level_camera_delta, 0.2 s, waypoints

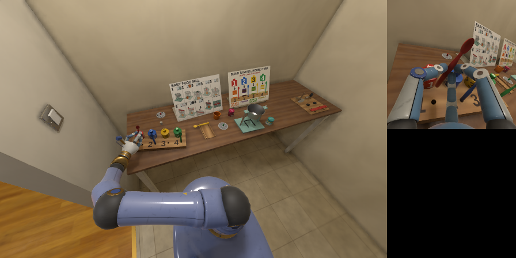R -343 643 498, 16 10 98, 97 16 -18, 12, tips 0 -17 147, 11 7 146, -9 6 147. Base. Head -14 50. Camera 786, 0 77 64, 100 0 0

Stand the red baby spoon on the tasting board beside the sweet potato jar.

R493517486501500485488t500504498i500498500m501496499 B500500500
